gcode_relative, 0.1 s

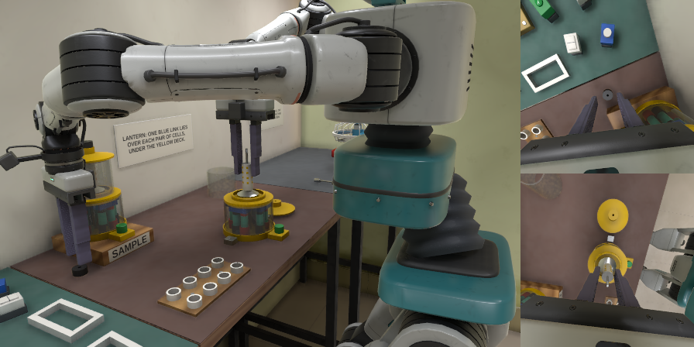R 373 1 155, 0 0 -100, -100 -2 0, 34. L 560 328 45, 0 0 -100, 96 -26 0, 47. Base. Camera -83 740 367, 48 -84 -25, -87 -49 -2

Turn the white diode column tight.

T1 G91 G1 X0.5 Y0.0 Z0.0 A-0.1 B0.0 C11.6 S34.3
